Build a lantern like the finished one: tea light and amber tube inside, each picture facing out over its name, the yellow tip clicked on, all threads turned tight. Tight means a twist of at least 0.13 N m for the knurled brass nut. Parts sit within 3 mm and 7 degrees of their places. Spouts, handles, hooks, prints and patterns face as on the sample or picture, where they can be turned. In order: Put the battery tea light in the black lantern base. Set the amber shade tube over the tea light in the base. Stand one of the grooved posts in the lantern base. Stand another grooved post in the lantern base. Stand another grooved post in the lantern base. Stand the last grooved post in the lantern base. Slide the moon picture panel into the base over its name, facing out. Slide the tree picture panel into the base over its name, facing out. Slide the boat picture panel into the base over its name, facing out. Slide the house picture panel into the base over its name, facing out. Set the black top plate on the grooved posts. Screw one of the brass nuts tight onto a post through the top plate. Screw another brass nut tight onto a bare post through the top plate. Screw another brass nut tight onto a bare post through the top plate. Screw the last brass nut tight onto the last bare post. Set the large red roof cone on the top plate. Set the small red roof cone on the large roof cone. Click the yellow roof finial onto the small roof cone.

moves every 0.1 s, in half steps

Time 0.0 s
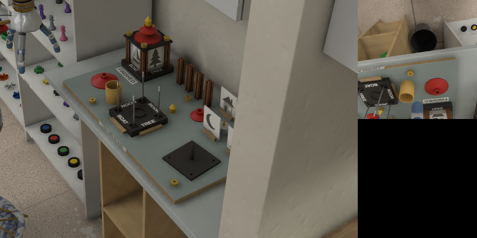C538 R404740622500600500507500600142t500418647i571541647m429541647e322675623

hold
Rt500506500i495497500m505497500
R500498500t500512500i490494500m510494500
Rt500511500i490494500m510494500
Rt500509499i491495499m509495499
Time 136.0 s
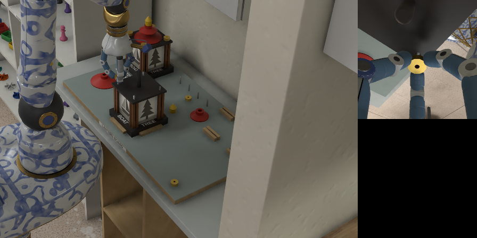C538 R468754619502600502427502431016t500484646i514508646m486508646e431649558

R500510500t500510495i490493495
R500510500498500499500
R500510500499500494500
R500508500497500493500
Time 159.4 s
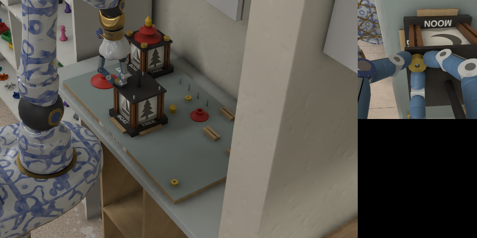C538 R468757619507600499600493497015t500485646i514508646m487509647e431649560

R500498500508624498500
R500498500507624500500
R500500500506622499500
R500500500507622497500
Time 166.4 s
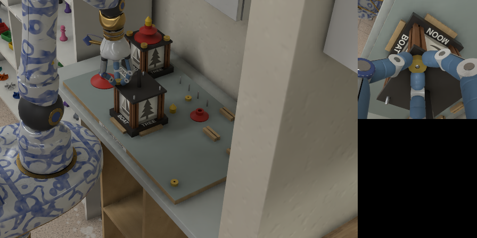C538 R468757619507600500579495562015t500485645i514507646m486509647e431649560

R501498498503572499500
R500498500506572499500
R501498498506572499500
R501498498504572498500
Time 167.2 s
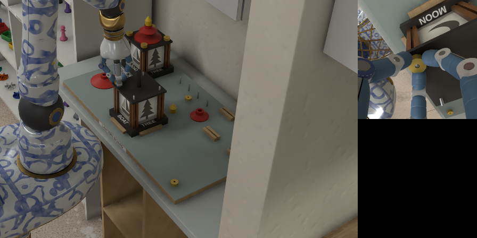C538 R468757619507600500591494459015t500484646i513508646m488510646e431649560

R500498500500536500500m514484489
R500498500501528498500
R500498500503524499500i483492490m512483489
R500498500503524499500
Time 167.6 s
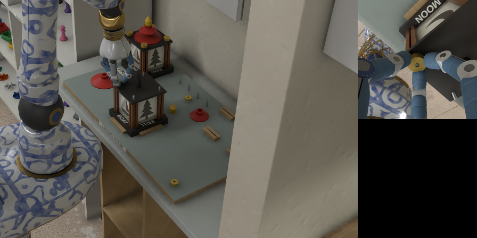C538 R468757619507600499579494439015t500484646i512510646m489509646e431649560

R500498500500524500500
R500498500500524500500
R500498500501524498500t500514493i484492491
R500498500501524498500
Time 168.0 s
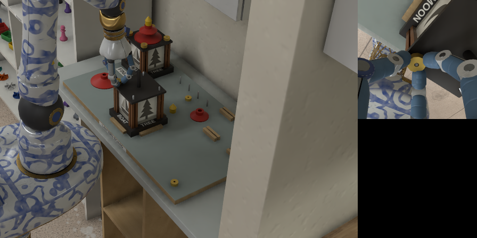C538 R468757619507600499568495427015t500483646i513509646m489509646e431649560

R500500500499492502500i484492491m511483490
R500500500499482502500
hold
hold
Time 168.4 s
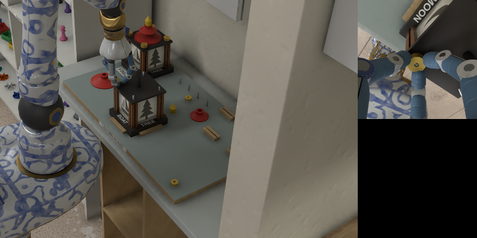C538 R468757619506600499571495430015t500483646i512509646m489509646e431649560

hold
R500500500500518500500i485491491m511482489
R500500500501534498500
R500498500501540498500
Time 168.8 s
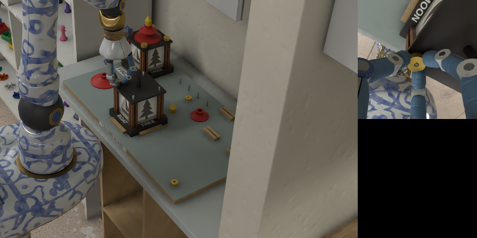C538 R468757619507600499560495420015t500483646i514507646m489508646e431649560

R500498500503542499500
R502500501503542499500i482492491m511486491
R503500499503542499500i481492490m512492493
R504500501503542499500
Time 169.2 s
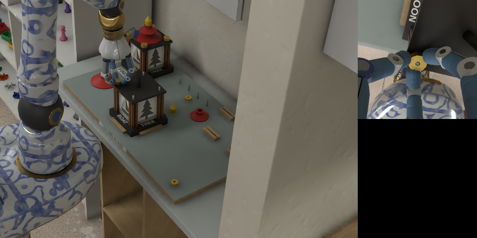C538 R467757619506600499535497406015t500483646i516506647m487503645e431649560

R502500501500486500500
Ri479494489m512491492
R501500498
Ri480492489m513493492
hold
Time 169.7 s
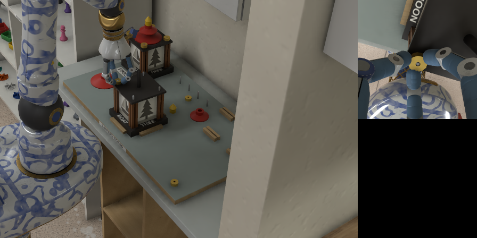C538 R467757619506600499544497410015t500484646i515507647m487502645e431649560

R503500499498496499500t500507497i490496496m507497497
R504498501498486499500t500501500i499500500m500499500
R503498502497458501500t500499500i501501500m499500500
R503500502494418501500t500498500i502501500m499501500
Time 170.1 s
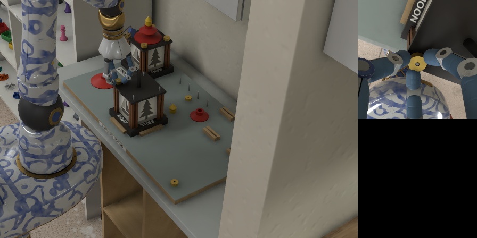C538 R468757619507600499556495417018t500482647i516508647m485503646e431649560

R503500502494416501500t500498499m499502499
R502500501497452501500i502501500
Ri502501500
hold
